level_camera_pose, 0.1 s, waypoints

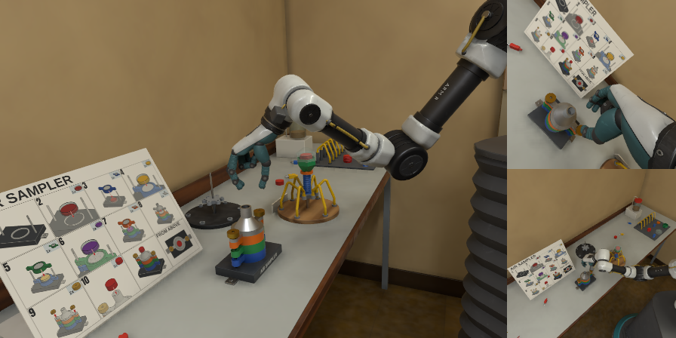R -26 270 825, 0 100 1, -98 0 22, 36, tips 15 21 124, 24 72 125, 7 72 125, -10 40 66, -21 39 60. Base. Camera 461, -2 28 96, 100 7 0
R494568456500600501402500522036t500500500i500500500m500500500r500500500l500500500 B500500500

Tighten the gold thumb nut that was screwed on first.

R491568451500600500400500490036t500500499i500501500r500500498l501500499
